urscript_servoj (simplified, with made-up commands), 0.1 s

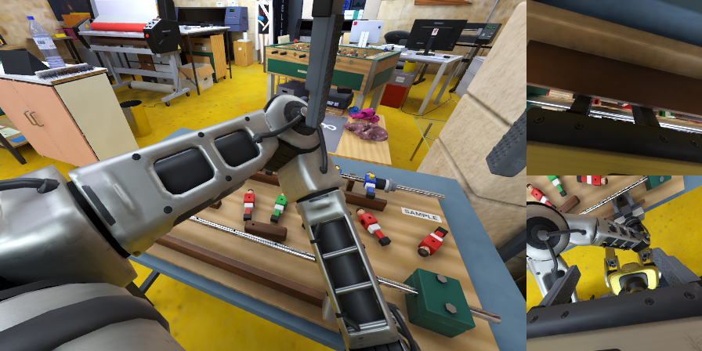R joints 139 8 -88 90 -41 97 -94, 277 37 417, 0 0 -100, 0 -100 0, 110. L joints 92 -9 -127 113 47 -92 -33, 362 -10 34, 70 15 -70, -21 98 0, 49. Torso joints 397. Base. Head 33 39. Camera 112 46 482, 65 42 -63, 54 -84 0
right: servoj([2.4258, 0.1447, -1.5416, 1.5794, -0.7179, 1.6916, -1.6384])
right: rq_move(0)
left: servoj([1.6020, -0.1589, -2.2148, 1.9808, 0.8190, -1.6119, -0.5759])
left: rq_move(141)
set_torso([0.397])
set_base([0.000, 0.000, 0.0000])
set_head([0.5680, 0.6810])

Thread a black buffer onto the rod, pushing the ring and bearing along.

left: servoj([1.6042, -0.1580, -2.2129, 1.9824, 0.8207, -1.6126, -0.5767])
left: rq_move(234)
set_base([0.000, 0.000, -0.0001])
set_head([0.5686, 0.6791])
